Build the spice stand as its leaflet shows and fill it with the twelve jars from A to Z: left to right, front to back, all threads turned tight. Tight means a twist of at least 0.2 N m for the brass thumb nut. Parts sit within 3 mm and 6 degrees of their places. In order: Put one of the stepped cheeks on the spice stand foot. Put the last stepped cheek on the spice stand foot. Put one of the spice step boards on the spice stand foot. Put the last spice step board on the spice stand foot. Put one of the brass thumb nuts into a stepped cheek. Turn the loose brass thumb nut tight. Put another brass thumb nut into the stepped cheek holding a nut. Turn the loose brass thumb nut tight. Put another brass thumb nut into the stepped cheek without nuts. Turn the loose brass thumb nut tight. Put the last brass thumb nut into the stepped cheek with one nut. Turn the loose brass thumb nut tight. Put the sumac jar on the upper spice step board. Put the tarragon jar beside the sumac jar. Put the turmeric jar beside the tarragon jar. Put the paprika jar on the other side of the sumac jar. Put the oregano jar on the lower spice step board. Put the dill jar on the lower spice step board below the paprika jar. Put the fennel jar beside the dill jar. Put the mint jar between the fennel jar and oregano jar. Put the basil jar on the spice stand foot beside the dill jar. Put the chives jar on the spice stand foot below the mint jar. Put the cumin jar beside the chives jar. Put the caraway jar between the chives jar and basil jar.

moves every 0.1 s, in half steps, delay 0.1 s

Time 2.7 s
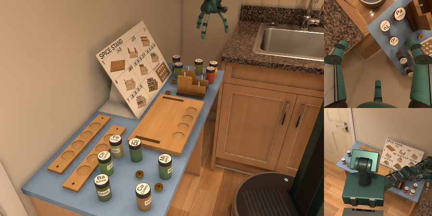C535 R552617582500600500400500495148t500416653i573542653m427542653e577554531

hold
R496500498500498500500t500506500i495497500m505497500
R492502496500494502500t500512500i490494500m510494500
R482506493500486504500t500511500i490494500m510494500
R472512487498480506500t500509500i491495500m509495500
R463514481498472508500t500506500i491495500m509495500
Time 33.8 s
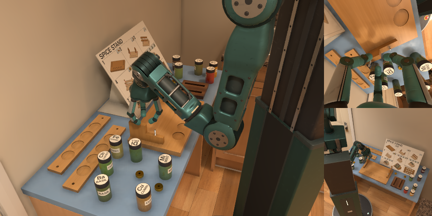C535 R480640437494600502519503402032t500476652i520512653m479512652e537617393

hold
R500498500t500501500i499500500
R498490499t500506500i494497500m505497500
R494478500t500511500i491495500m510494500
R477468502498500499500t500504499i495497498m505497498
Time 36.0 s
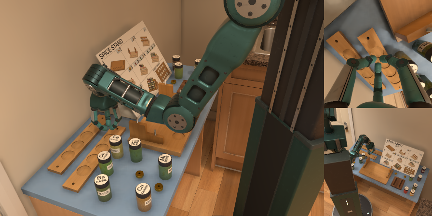C535 R447652442500600500517500401010t500486653i511507652m489506652e510610402

R492498477500494500500
R483496454500486500500
R476494436500482500500
R469494421500478500500
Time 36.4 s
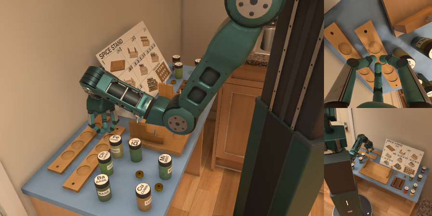C535 R444651433500600501525501403010t500486653i511507652m489506652e510610399

R467494416500476500500
R470496426498478499500
R478502442498482499500
R485506463
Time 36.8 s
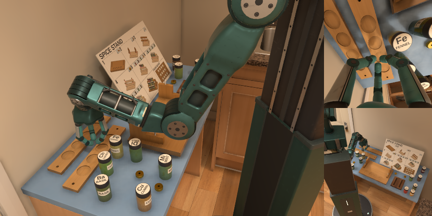C535 R437650419500600500539500408010t500486653i511507652m489506652e508610394

R491510479500494500500
hold
hold
R500500500
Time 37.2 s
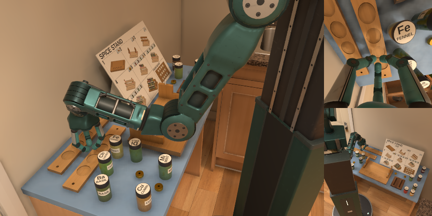C535 R436652416500600500541500409010t500486653i511507652m489506652e507610393

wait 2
R500508500
R500518500
R500534500
R500544500
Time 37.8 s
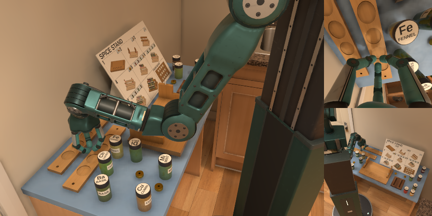C535 R436655416500600500541500409010t500486653i511507652m489506652e508610393

R500544500
R500536500
R502526501
R501518498
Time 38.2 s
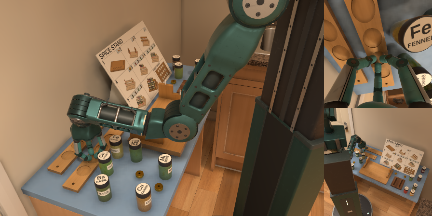C535 R436663416501600500541500409010t500486653i511507652m489506652e509610393

R491510494
R483504485
R480504482
R479504484
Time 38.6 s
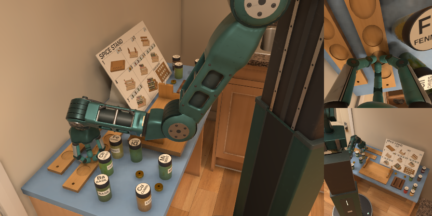C535 R434664414500600501541500409007t500487652i511507652m491505651e507609392

R486504490m497502502
R495502495
R499492498m496503503
R501482498m495503503
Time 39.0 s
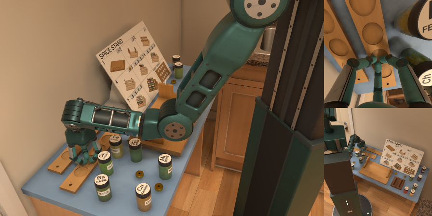C535 R432663413500600500541500409008t500487652i511507652m490506652e505609392

R498476499
R500478500m499500500
R500486500m501499499
hold
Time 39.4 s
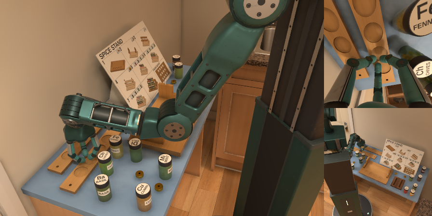C535 R432659413500600500541500409011t500486653i511507652m487507653e505609392

hold
R499494504500502500500t500498500i503501500m498501500
R500488508500506500500t500492500i507504500m493504500
R502480515500514500500t500487500i512507500m489507500
R504472522500520500500t500483500i515509500m485508500
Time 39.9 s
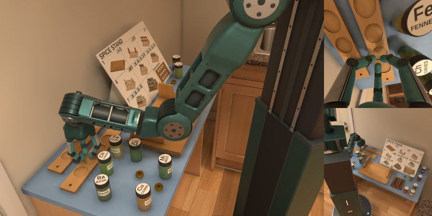C535 R432658414500600500539500408019t500482653i515509652m485509653e504608393

R503466528500524500500t500482500i516509500m484509500
R503466528500526500500t500482500i517510500m483510500
R504472524500524500500t500482500i517510500m483510500
R503480519500520500500t500485500i514508500m486508500
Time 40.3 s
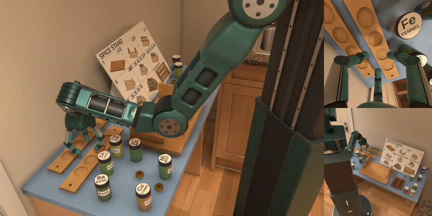C535 R433651419500600500523500403062t500460653i534520652m466520653e501606394

R503492513500512500500
R502500509500506500500
hold
hold
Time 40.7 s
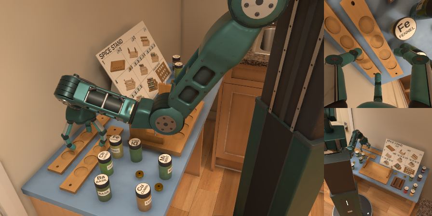C535 R434650422500600500515500401087t500448653i545526652m455526653e500606395

hold
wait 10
R500510500
R501522502500498500500
R501540502500496500500
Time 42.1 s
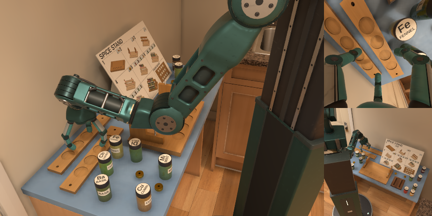C535 R434651422500600500515500401087t500448653i545526652m455526653e501606395

R501554502
R502558501500498500500
R502554501
R500540500
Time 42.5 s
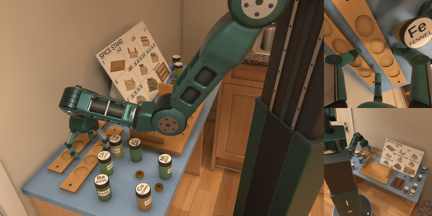C535 R434662422500600500517500401087t500448653i545526652m455526653e502607395

R500526500
hold
hold
hold
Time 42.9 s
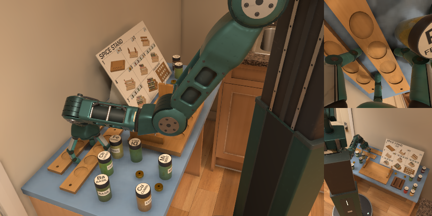C535 R434666422500600500517500401087t500448653i545526652m455526652e502607395

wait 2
Rt500505499i496497500m504498500
hold
Rt500505500
Rt500505500i496498500m504497500
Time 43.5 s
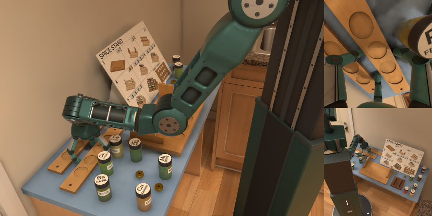C535 R434666422500600500517500401081t500452652i543525652m457525652e502607395

R500504500t500505500i496498500m504497500
Rt500505500i496498500
Rt500505500i500500501m504497500
Rt500499500
Rt500499500m504498500
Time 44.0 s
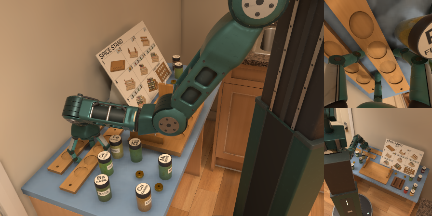C535 R434666422500600500517500401075t500457652i542524652m460523652e502607395

Rm504498500
Rm504498500
Rm504498500
Rm504498500
Rm504497500
hold
Rm505497500
hold
Rm505497500
hold
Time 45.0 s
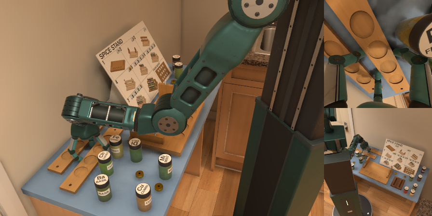C535 R433666422499600500517500401073t500456652i543525653m465520653e502607395

Rm505497500
hold
Rm506497499
Ri500500499
hold
Rt500503500i496498500
Rt500506499i491495499m508495498
hold
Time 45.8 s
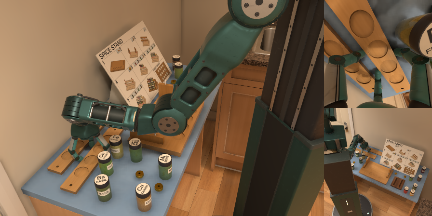C535 R433666422499600500517500401071t500457652i544525652m467519653e502607395

Rt500504499i491495499m508495498
R502500501
R502496501
R502488501
R500474500
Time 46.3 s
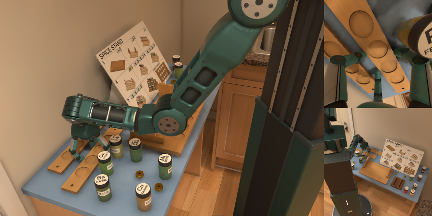C535 R434666422500600500517500401066t500461652i543525652m470517652e502607395

R500454500
R500434500
R512420508
R534416521
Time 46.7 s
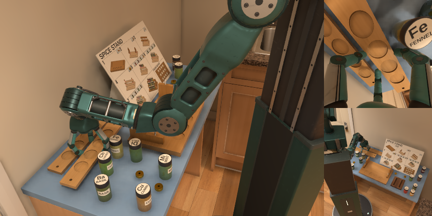C535 R434657422500600500517500401066t500461652i544525652m470517652e502607395

R557422534
R571430542
R582442549
R587450553501502498500
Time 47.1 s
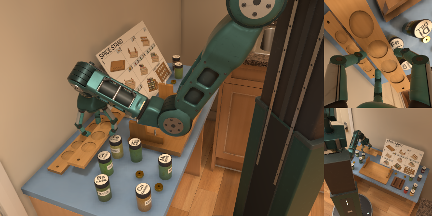C535 R446640429499600500517500401066t500461652i544525652m470517652e509610398

R588460557
R589472563
R591484568
R591494570
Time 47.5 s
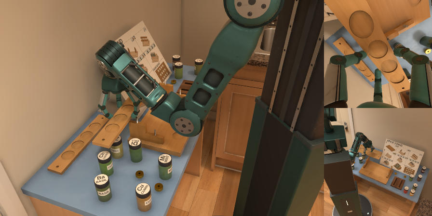C535 R465632441499600500516500401066t500461652i544525652m470517652e518613402

R588504572501502498500
R586510573
R582518572
R579524569500502500500
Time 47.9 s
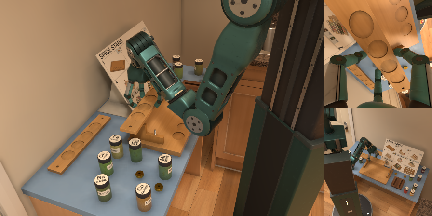C535 R481633454500600500516500401066t500461652i544525652m470517652e525614403

R569532558
R554536546
R533538530
R515532514
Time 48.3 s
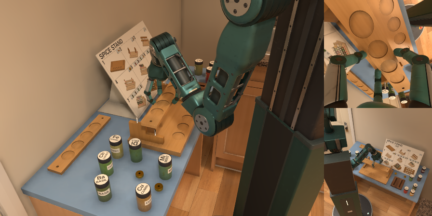C535 R496640466500600499515499401066t500461652i544525652m470517652e533616403

R505520503
hold
hold
hold
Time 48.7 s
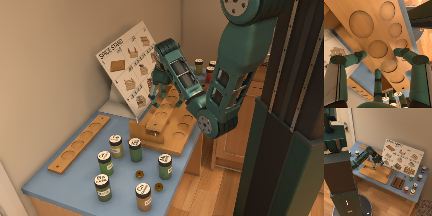C535 R497644467500600500515500401066t500461652i544525652m470517652e534616402

hold
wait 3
R499506502
R499510502500502500500
R499512502
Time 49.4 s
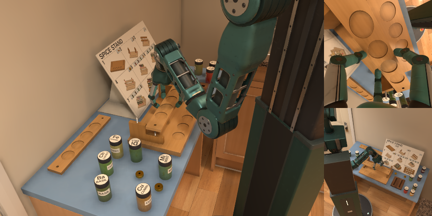C535 R497645468500600500514500401066t500461652i544525652m470517652e534616402

R500512500
R500512500
R500512500
R500508500
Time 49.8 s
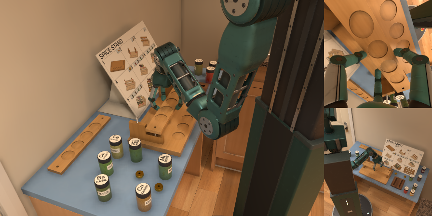C535 R497648468500600500514500401066t500461652i544525652m470517652e535616401

hold
hold
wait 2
R501508498
R500518500
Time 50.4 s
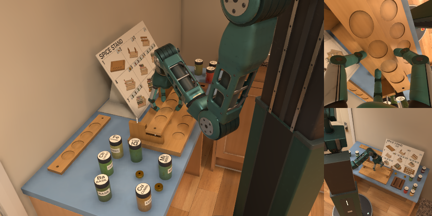C535 R497649468500600500514500401066t500461652i544525652m470517652e535616401

R500524500
R500520500501500498500
R500512500
hold
